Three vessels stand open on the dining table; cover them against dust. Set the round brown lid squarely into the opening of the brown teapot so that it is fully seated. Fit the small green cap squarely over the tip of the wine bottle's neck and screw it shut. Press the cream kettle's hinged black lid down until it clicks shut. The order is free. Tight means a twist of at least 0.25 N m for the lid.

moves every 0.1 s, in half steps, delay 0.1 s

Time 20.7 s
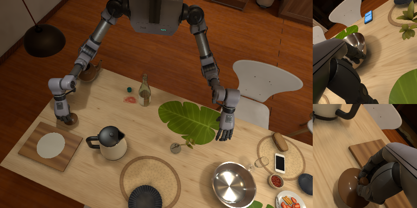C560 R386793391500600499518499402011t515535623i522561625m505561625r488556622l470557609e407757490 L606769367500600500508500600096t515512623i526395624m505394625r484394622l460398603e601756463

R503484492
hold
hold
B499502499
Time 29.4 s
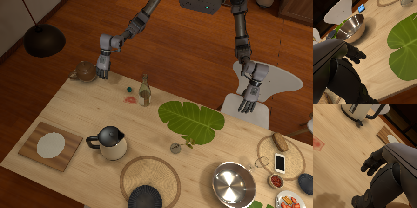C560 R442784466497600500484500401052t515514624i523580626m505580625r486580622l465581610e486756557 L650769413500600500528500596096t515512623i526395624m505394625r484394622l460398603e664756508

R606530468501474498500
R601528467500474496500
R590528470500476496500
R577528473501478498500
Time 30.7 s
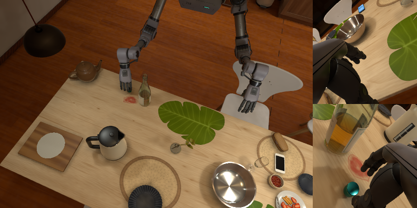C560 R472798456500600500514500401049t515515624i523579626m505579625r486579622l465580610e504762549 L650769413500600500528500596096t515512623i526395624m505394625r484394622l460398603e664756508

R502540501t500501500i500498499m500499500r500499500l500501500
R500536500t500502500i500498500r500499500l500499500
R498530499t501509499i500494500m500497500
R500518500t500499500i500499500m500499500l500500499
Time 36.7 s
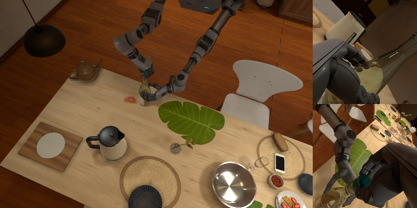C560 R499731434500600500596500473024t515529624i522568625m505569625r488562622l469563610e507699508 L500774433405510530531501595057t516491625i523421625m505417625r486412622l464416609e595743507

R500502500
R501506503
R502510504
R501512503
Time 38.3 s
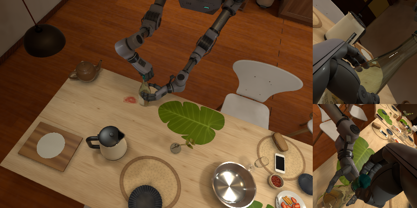C560 R500738434500600500596500473024t515529624i522568625m505568625r488562622l469563610e508705509 L500774433405510530531501595057t516491625i523421625m505417625r486412622l464416609e595743507

R501500503 L502500501500500500500
hold
R500502500
hold
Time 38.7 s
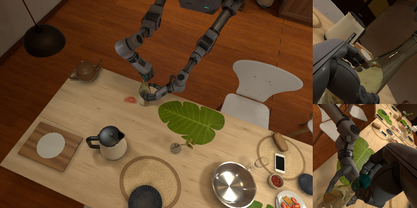C560 R500738434500600500596500473024t515529624i522568625m505568625r488562622l469563610e507705509 L500774433405510530531501595057t516491625i523421625m505417625r486412622l464416609e595743507

Lt501460490
hold
R500502500500510500500
R500502500502548501500
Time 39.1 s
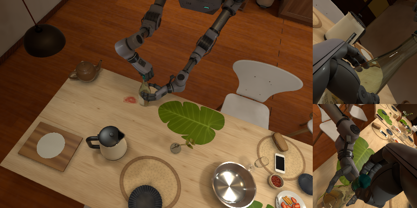C560 R500738434500600500596500472024t515529624i522568625m505568625r488562622l469563610e507707509 L500774433405510530531501595057t516490625i523421625m505417625r486412622l464416609e595743507

R502504501501584503500
R502506504499600502500
R503506502500604500500 L502502501
R502504501500604500500
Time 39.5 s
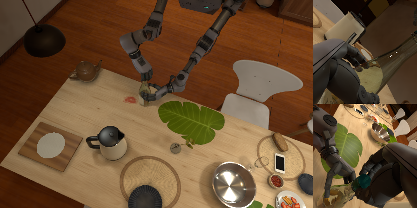C560 R500739435499600500556500417024t515529624i522568625m505568625r488562622l469563610e514730516 L500774433405510531531501595057t516490625i523421625m505416626r485411622l464416609e595743507

R503504499500604500500
R502506501500604500500
R502506501500602500500
R502506501502606501500
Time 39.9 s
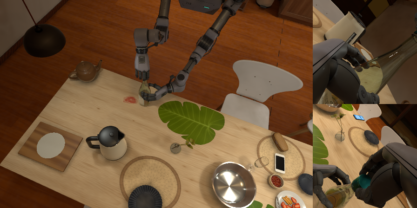C560 R500739434501600500491500400024t515529624i522568625m505568625r488562622l469563610e529738517 L500774433405510531531501595057t516490625i523421625m505417626r485411622l464416609e595743507

R503506499502604501500
R503504499501604503500
R503504499503604502500
R501506498503604502500
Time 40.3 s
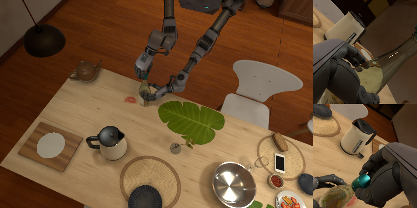C560 R501739434501600500418501442024t515529624i522568625m505568625r488562622l469563610e540732515 L500774433405510531531501595057t516491625i523421625m505417626r485411622l464416609e595743507

R501504498502604501500
R500504500501586503500
R499504502501548503500
hold
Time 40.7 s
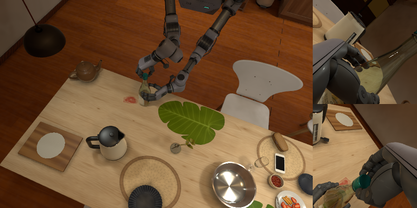C560 R500739434499600500400499495024t514529624i522567625m505568625r488562622l469563610e540720509 L500774433405510531531501595057t516491625i523421625m505417626r485412622l464416609e595743507

R501504503501504498500
hold
hold
Rt505526491i499483495m500490497
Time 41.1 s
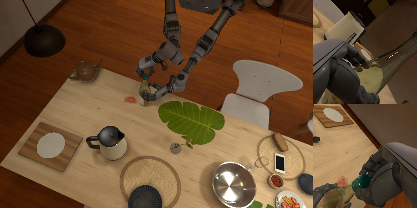C560 R500739434500600500400500499024t514529624i522567625m505568625r488562622l469563610e539720509 L500774433405510531531501595057t516491625i523421625m505417626r486412622l464416609e595743507

R500502504501496498500t502510497i499493498m500496499
Rt499500500i500501500m500501500
R501502503502492501500t499500500r500501500l500501500
R501502503502460501500t499500500i500501500m500501500r500502500l500502500
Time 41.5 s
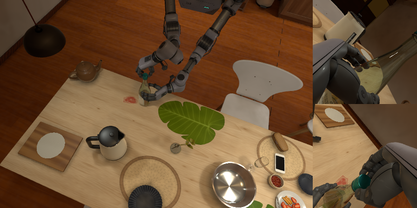C560 R500739434500600500400500495028t515526624i522569625m505569625r488563622l469563610e539721510 L500774433405510531531501595057t516491625i523421625m505417626r486412622l464416609e595743507

R502502504501424498500m500501500r500502500
R501500506501406498500t500499499i500502500m500503500r500503500l499503500
R499500502500404500500t500493500i500505500m500506500r499507500l499507500
R499500502498402499500i501505500m500505500r499510500l498509500
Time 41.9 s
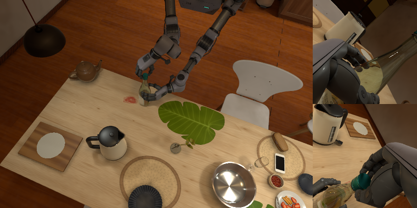C560 R500739435500600501417501444031t514525624i523572626m505572625r488566622l468566610e540733515 L500774433405510530531501595057t516491625i523421625m505417626r486412622l464416609e595743507

R498500503498402499500t500495501i500503500m500502500l498508500
R499498502500402500500t501499500i500499500m500499500
R497500501500402500500r500501500
R498498499499400497500
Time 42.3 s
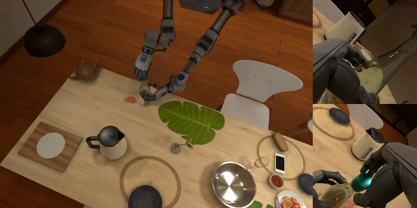C560 R500739435499600501477501403040t515519624i523575626m505574625r487575622l466575610e529737517 L500774433405510530531501595057t516491625i523421625m505417626r486412622l464416609e595743507

R497498501501400498500
R497498501501402498500
R497500501501400498500
R497500501502404497500
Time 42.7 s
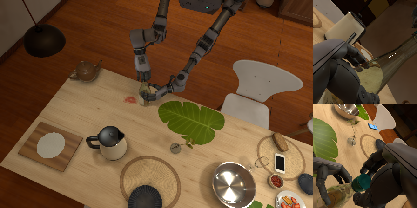C560 R500739435498600500557501418039t515520624i523574625m505574625r487575622l466575610e514730515 L500774433405510530531501595057t516491625i523421625m505417626r486412622l464416609e595743507

R498500499500408496500
R500498500499442497500
hold
hold
